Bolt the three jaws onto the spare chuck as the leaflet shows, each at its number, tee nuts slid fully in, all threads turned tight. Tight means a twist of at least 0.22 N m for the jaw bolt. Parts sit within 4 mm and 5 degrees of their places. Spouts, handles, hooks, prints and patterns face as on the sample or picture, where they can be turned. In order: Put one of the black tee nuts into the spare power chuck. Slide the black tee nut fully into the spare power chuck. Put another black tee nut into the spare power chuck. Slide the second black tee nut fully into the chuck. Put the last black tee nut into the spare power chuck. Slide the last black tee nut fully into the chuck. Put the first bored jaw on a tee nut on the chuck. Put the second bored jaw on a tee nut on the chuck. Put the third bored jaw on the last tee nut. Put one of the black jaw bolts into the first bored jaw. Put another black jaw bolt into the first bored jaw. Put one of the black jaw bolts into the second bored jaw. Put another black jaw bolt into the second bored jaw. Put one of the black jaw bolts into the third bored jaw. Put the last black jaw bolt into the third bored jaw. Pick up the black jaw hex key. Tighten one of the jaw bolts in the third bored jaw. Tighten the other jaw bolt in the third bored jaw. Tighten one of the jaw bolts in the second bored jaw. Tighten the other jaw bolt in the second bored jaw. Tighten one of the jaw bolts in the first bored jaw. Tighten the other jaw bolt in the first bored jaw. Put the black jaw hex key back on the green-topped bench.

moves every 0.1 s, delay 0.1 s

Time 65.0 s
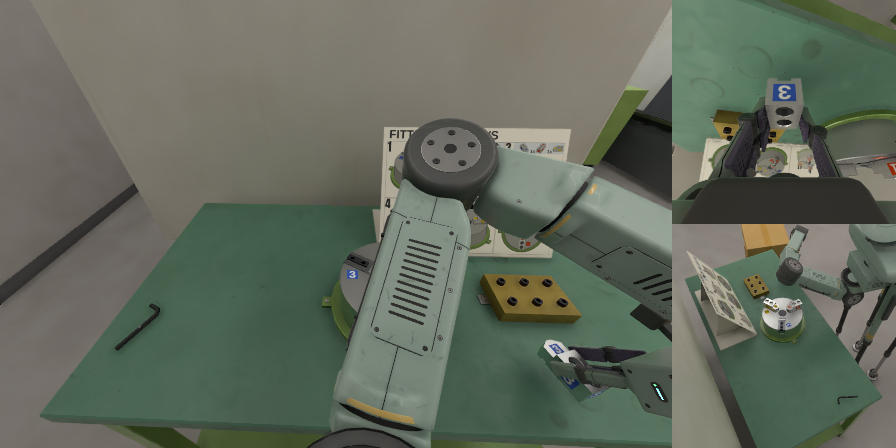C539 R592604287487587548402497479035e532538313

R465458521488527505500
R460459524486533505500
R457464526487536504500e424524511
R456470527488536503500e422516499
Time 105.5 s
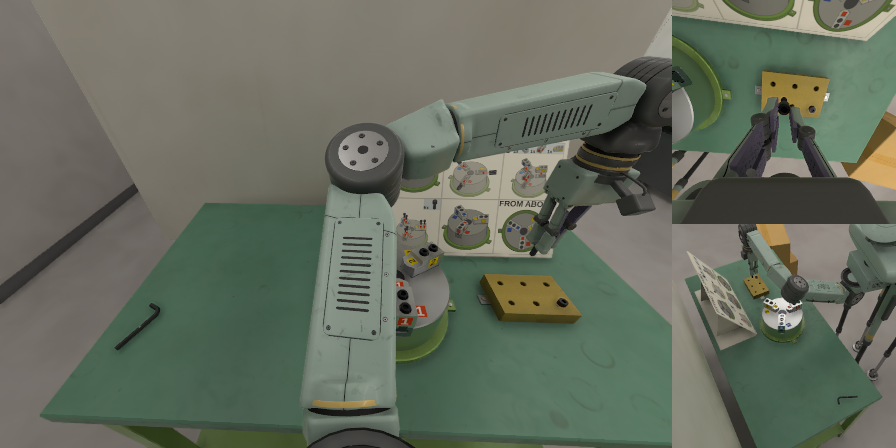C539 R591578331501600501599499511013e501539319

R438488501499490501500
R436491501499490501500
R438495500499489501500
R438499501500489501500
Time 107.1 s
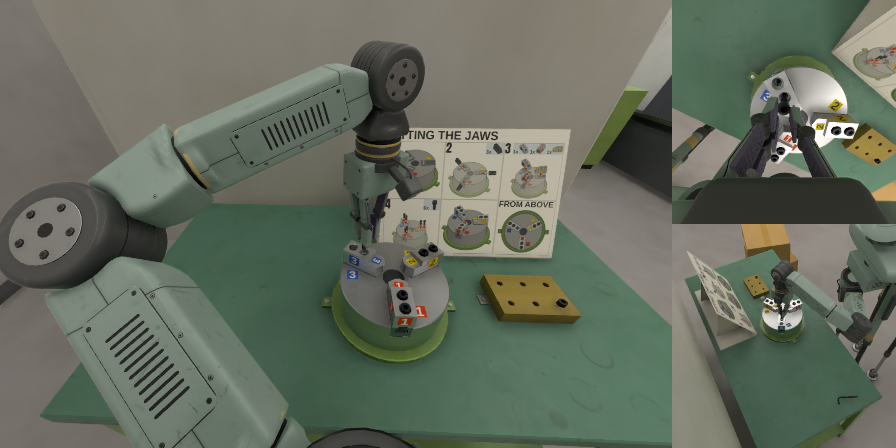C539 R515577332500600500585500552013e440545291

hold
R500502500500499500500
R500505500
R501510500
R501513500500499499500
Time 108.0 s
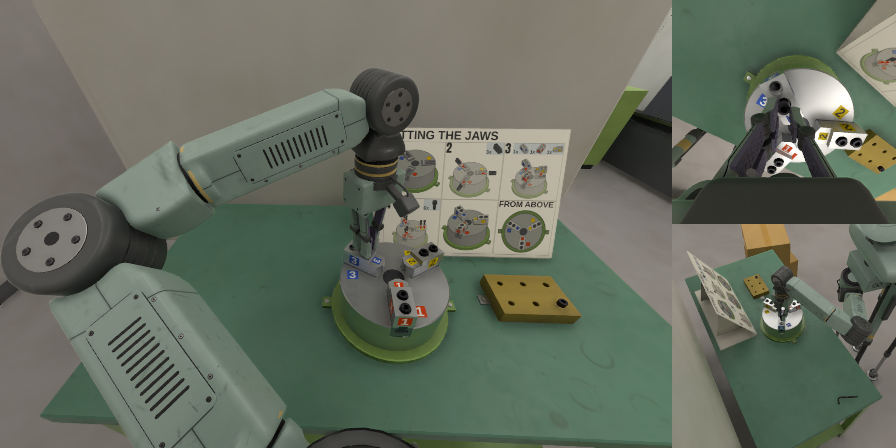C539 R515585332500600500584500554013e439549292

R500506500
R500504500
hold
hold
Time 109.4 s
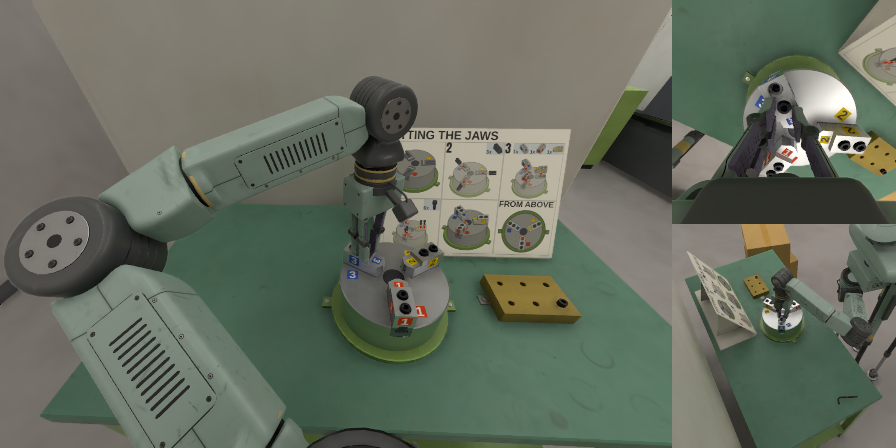C539 R516586332500600500584500554021e439550292

R524490497500497500500
R536494496500495500500
R549497495500493500500
R556499494500493500507e540490529
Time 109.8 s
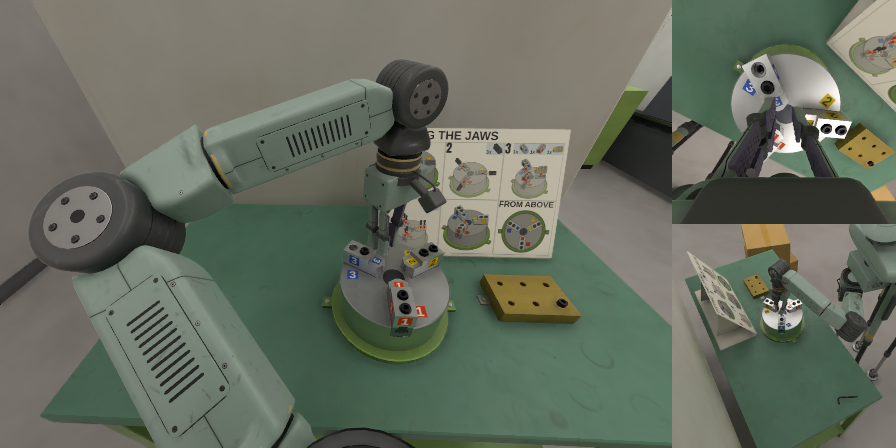C539 R528581331500600500581500558021e449542299

R560501493500493500500e546495532
R561502493500492500500e549504535
R559504493500492499500e550503530
R560508494500492499500e552506527
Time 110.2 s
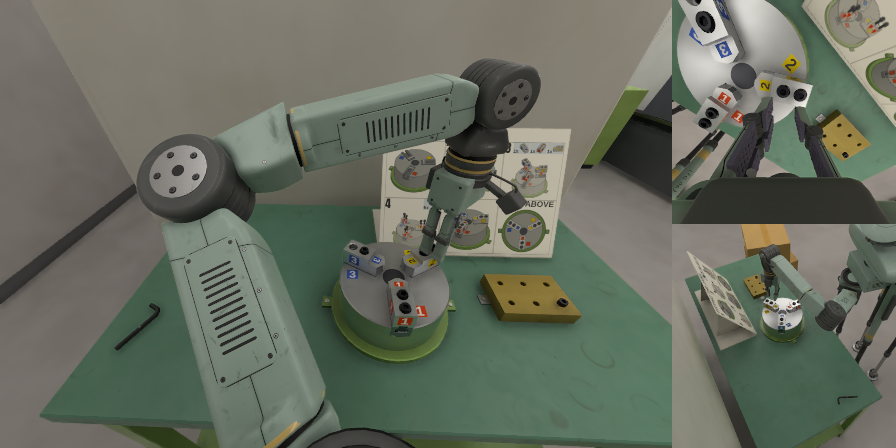C539 R551581328499600500575501566028e465541310

R560512494500492499500e554509524
R560517493501492499500e554507518
R561521493501492499500
R559523494500493499500
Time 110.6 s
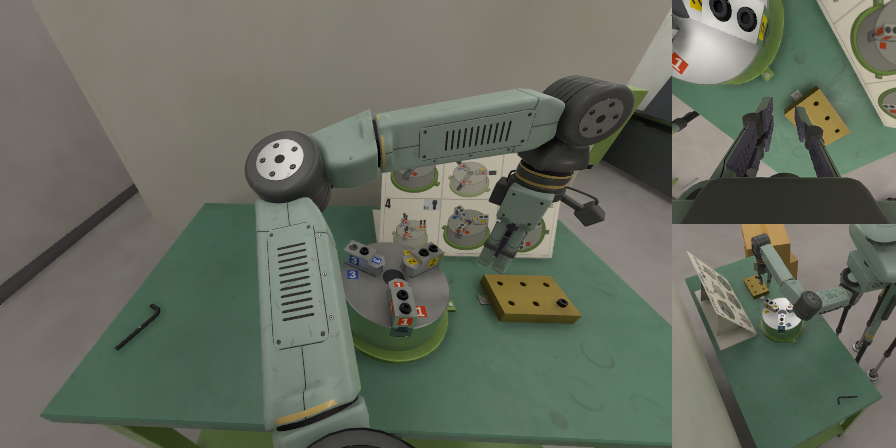C539 R580588325499600500565501576028e495544321

R558526494500493499500
R557529494501493499500
R548526495501494499500
R539521496500495499500
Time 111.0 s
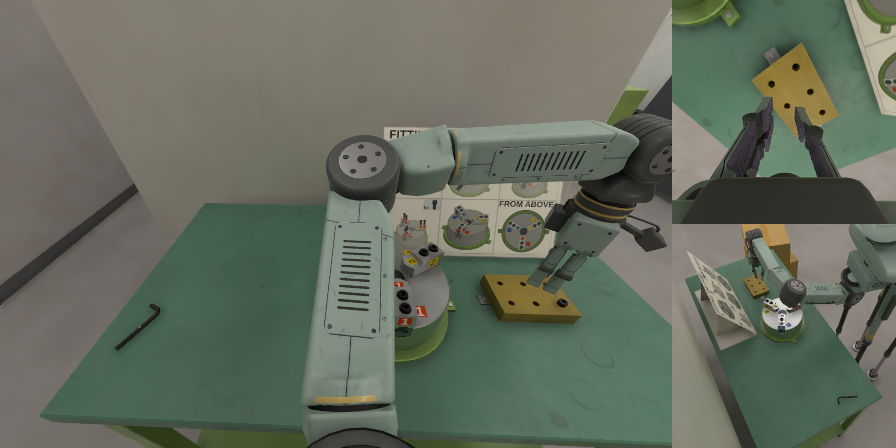C539 R605599322499600500557501582028e517548322

R527515498500496499500
R516509500
R507504501501499499500
hold
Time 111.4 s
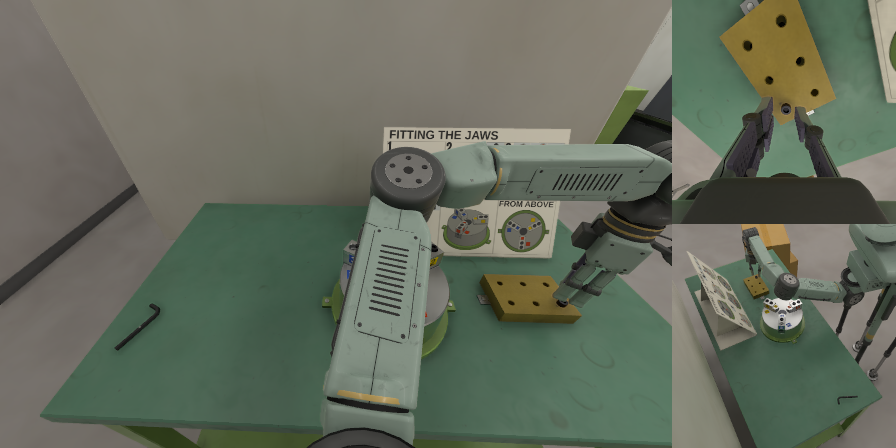C539 R615604321500600499553501585028e525550321

hold
hold
hold
R499503500
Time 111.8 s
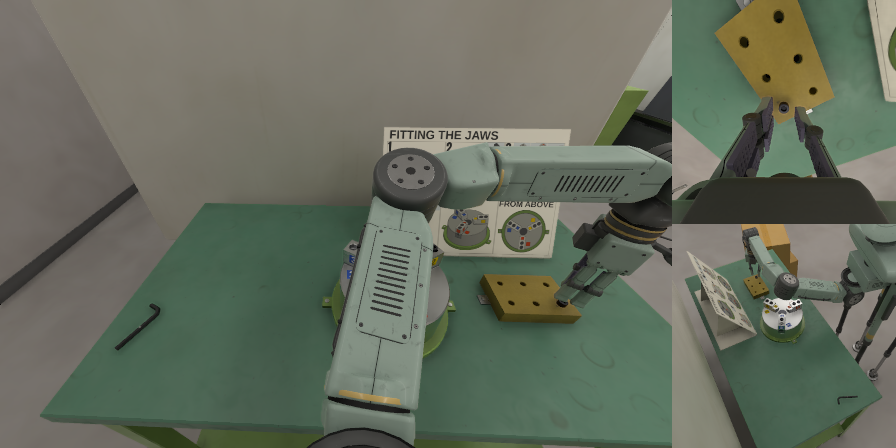C539 R615604321500600500553500585028e525550322

R499506500
R499511501
R500513501
R500512501
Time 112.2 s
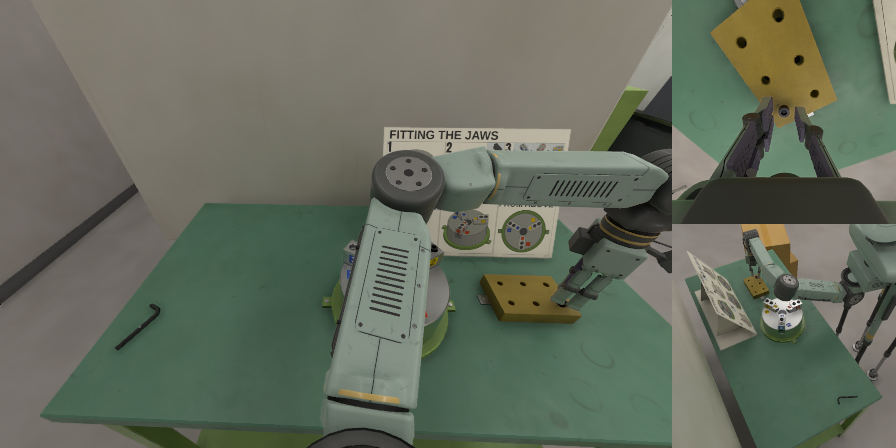C539 R615608321500600500553500585028e525552322

R500508500500500500482
hold
R500502500
hold
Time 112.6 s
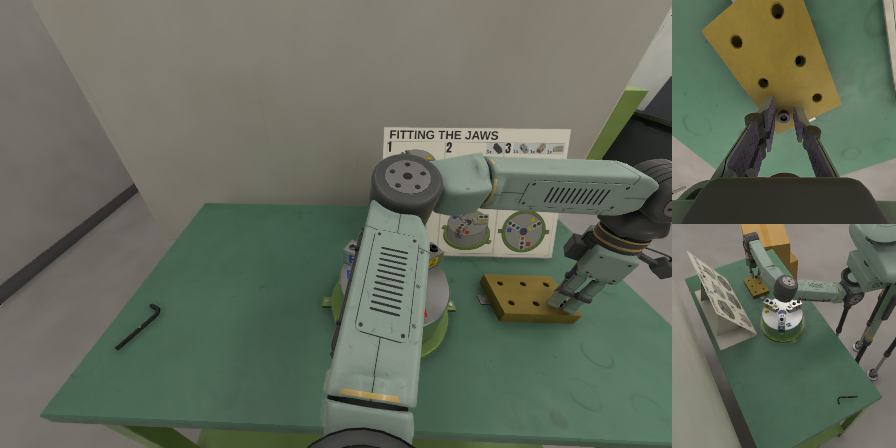C539 R615611321500600500553500585017e525553323

hold
R500500500500500500494
hold
hold
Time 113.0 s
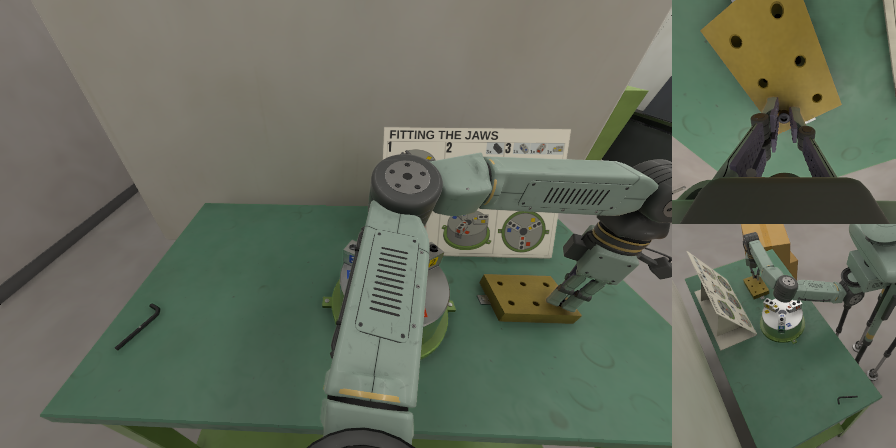C539 R615611321500600500553500585013e525553323

R500495500500500500504
R500488500
R500478500
R499469500
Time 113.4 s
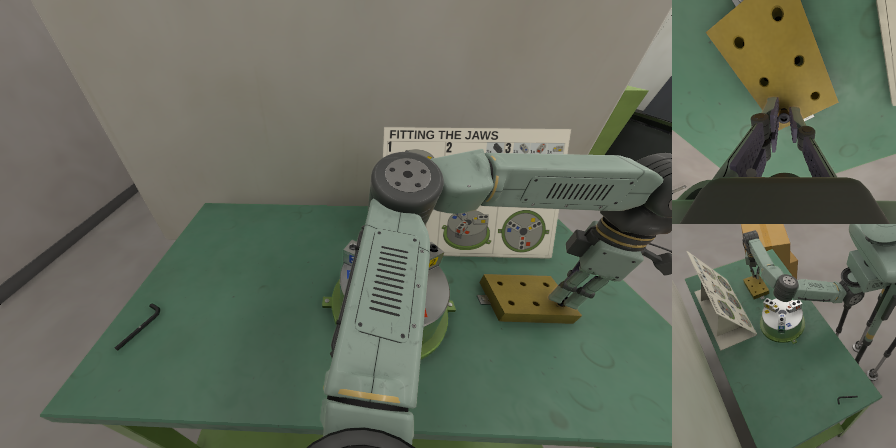C539 R615607321500600500553500585013e525552322

R495464500
R488464501500501501500
R477464504500503500500
R466465506500504500500
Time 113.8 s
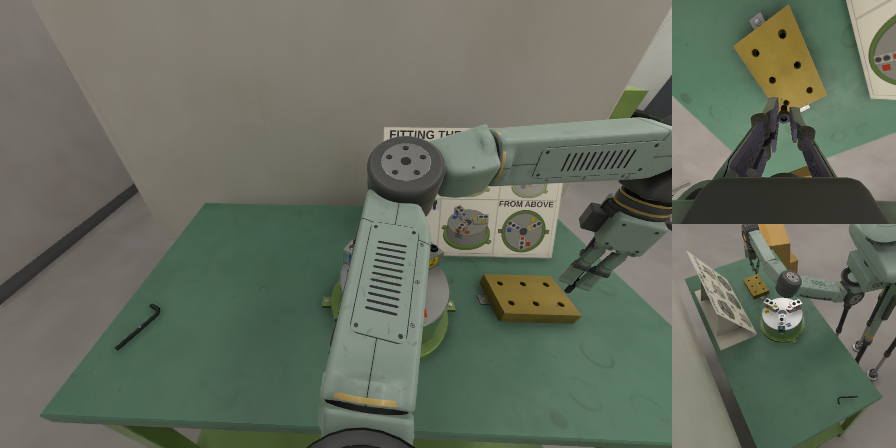C539 R611592322500600500554500584013e523546320

R454469508499505500500
R446473509499507501500
R443478509500507501500
R443482509500507501500
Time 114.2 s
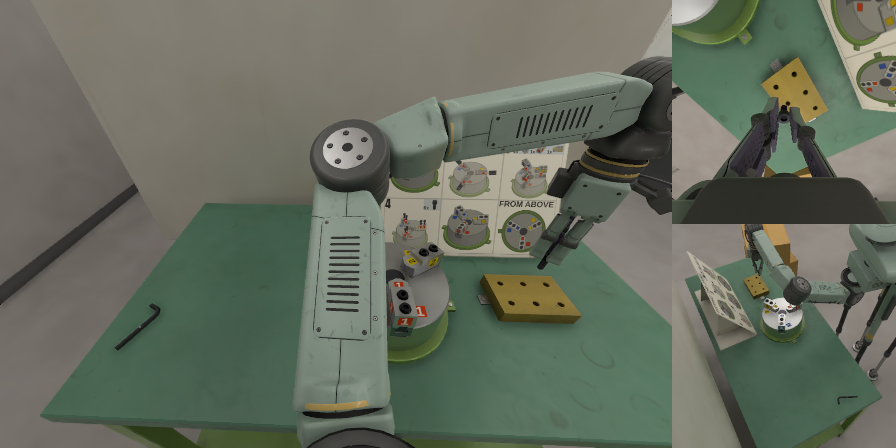C539 R591579325501600500561500579013e506540320

R442486509499507501500
R443490509499507501500
R441494510500507501500
R441497510500507501500
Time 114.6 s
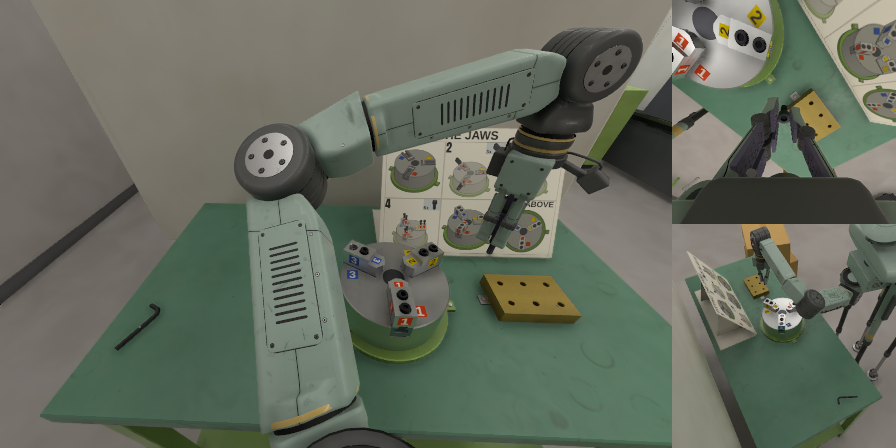C539 R563573329501600501570499571013e479542316

R443500509499507501500
R442501509499507501500
R442501509500507501500e454504475
R443500509500507501500e456501471
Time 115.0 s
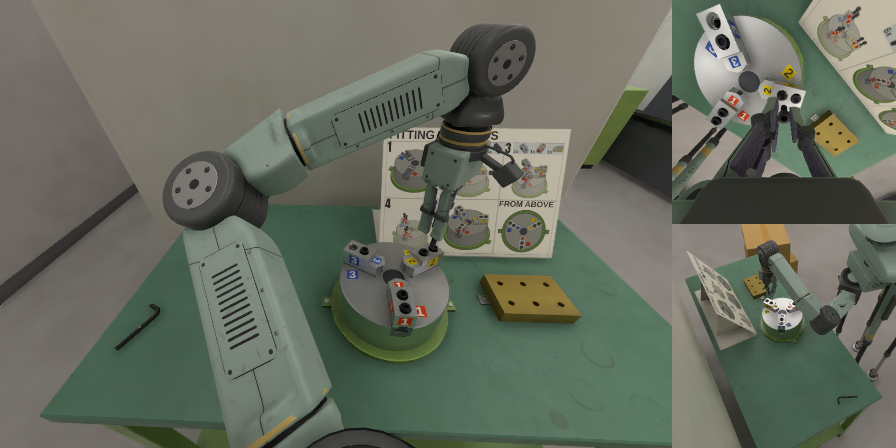C539 R542573333500600500576500565013e464547312

R444500509499507501500e461499469
R446501510499507500500e465500469
R454501508500506500500e472499472
R463501505500504501500e479495474
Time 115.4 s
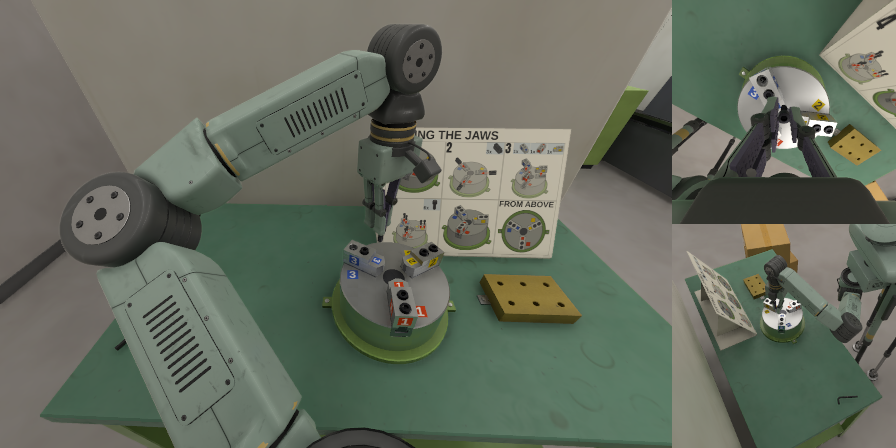C539 R518573337501600500582500557013e446547299

R475505504500503501500e486497481
R486509503
R493509502
R498506500
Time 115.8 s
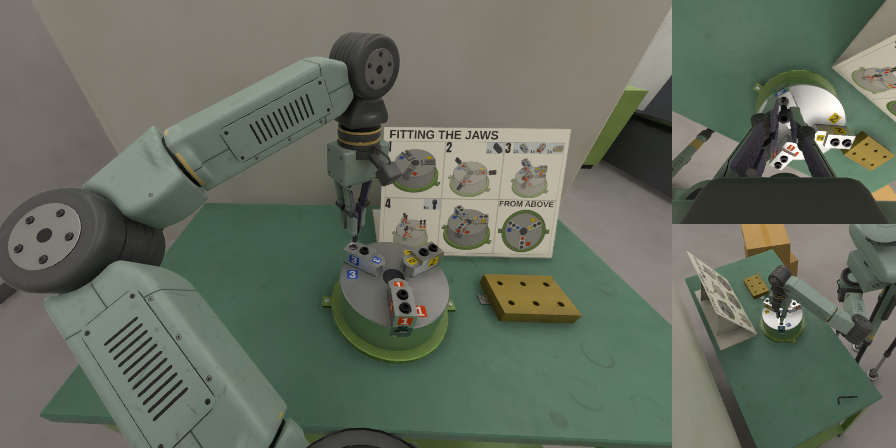C539 R508576338500600500584500554013e439547291

hold
hold
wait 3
R500502501
R501505501
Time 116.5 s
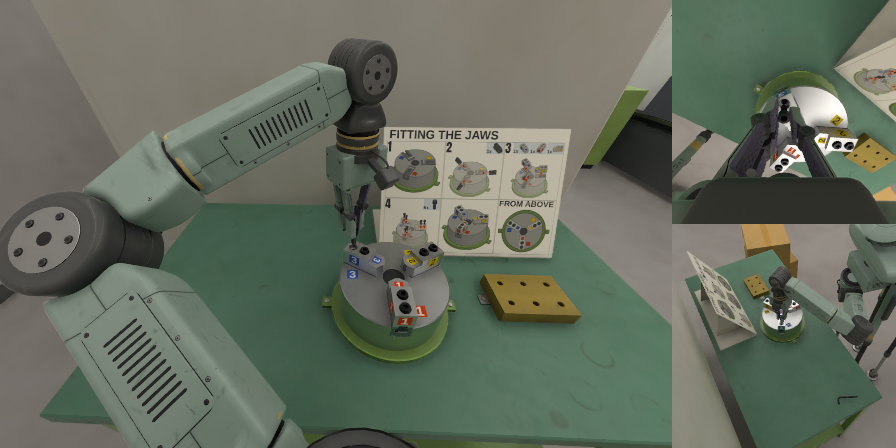C539 R508577338500600500584500554013e439548291

R501510500500501500500
R501513500
R500515500
R500514500
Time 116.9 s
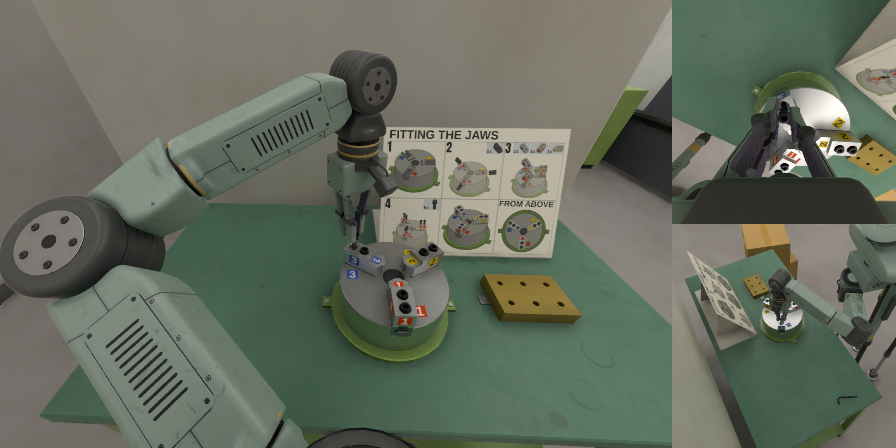C539 R509581338500600500585500553013e438551292

R500512500
R500509500
R500507500
R500504500
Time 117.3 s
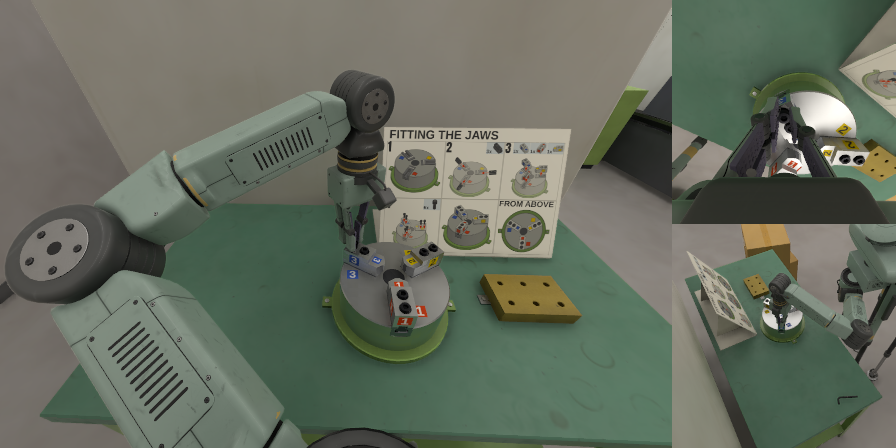C539 R509586338500600500585500553013e437553292

hold
hold
R500500500501500500510
R500501500501500500507
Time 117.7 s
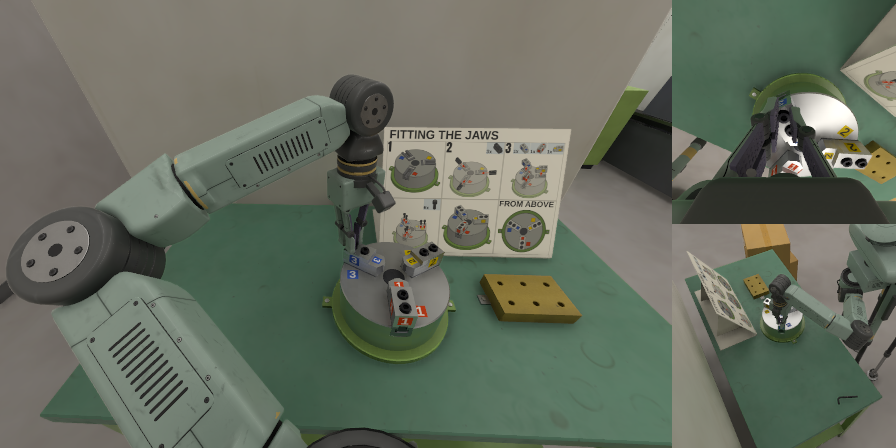C539 R509587338500600500585500553013e437553292

hold
R500500500
hold
hold
R500496500
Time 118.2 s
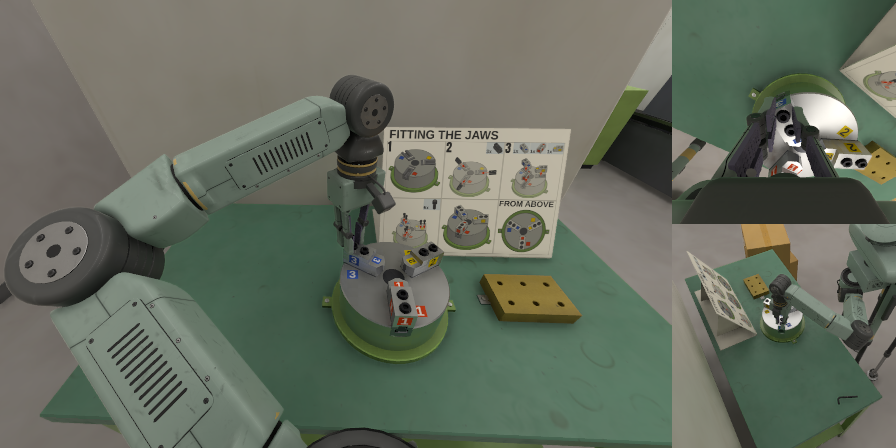C539 R509587338500600501585500553021e436553291

R500492500
R499488502
R498487505
R496490510
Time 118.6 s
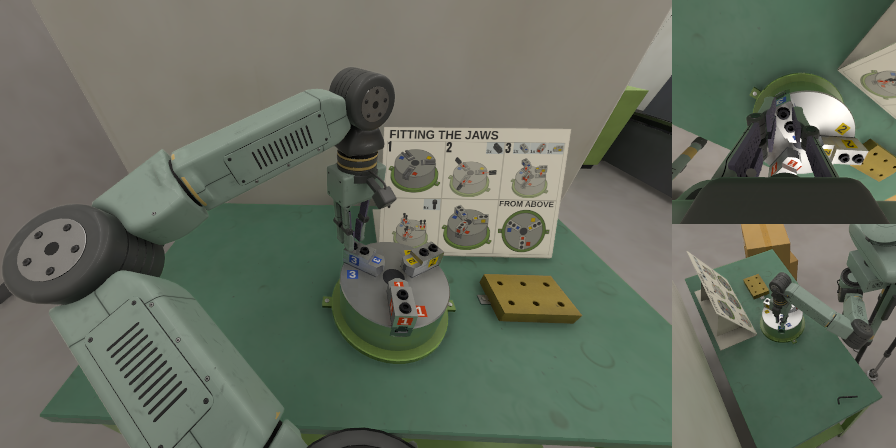C539 R508583339500600501585500553021e437551292

R494496513
R494505512
R496511509
R498513505
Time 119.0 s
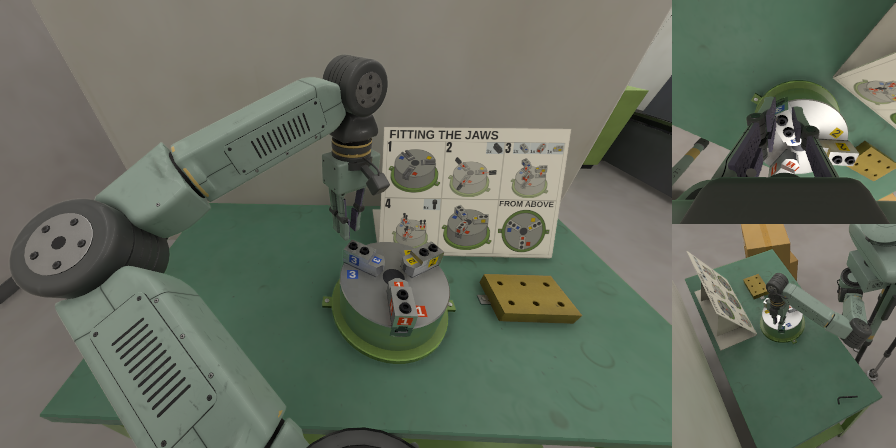C539 R506583344500600500585500553021e438552293

R499512502
R500508500
hold
hold
